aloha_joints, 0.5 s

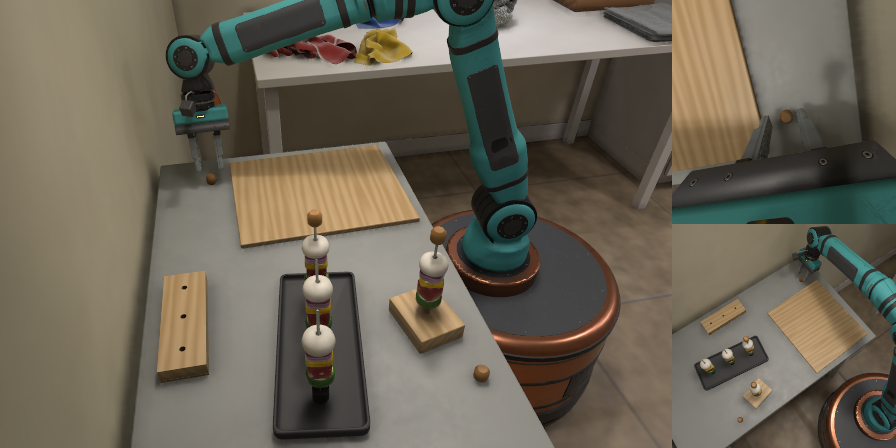R joints -11 15 92 18 76 77, 766 203 51, -10 29 -95, 95 32 0, 36. Camera 397 1142 660, 8 -78 -63, -100 -9 0
[-0.187, 0.264, 1.600, 0.321, 1.331, 1.352, 0.33]

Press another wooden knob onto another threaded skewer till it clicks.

[-0.183, 0.274, 1.621, 0.319, 1.300, 1.337, 0.33]
